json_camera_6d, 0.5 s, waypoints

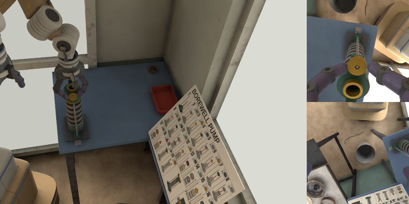R -360 4 796, -11 66 74, 17 -72 67, 126, tips 0 -74 146, 0 74 147. L -274 -25 1086, -11 66 75, -90 25 -36, 27, tips 0 22 146, 0 -22 147. Base. Camera 1080, 11 -66 -75
{"right": {"position": [-0.360, 0.004, 0.796], "rotation": [-0.978, -0.207, 0.032, 0.175, -0.725, 0.667], "gripper": 0.126, "thumb": [0.000, -0.074, 0.146], "index": [0.000, 0.074, 0.147]}, "left": {"position": [-0.274, -0.025, 1.086], "rotation": [0.422, 0.712, -0.560, -0.899, 0.252, -0.358], "gripper": 0.027, "thumb": [0.000, 0.022, 0.146], "index": [0.000, -0.022, 0.147]}, "base": [0.000, 0.000, 0.000]}

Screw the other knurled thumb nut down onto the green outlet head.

{"right": {"position": [-0.360, 0.004, 0.796], "rotation": [-0.978, -0.206, 0.032, 0.175, -0.725, 0.667], "gripper": 0.126, "thumb": [0.000, -0.074, 0.146], "index": [0.000, 0.074, 0.147]}, "left": {"position": [-0.282, -0.071, 1.098], "rotation": [0.706, 0.582, -0.404, -0.699, 0.480, -0.530], "gripper": 0.036, "thumb": [0.000, 0.026, 0.146], "index": [0.000, -0.026, 0.147]}, "base": [0.000, 0.000, 0.000]}
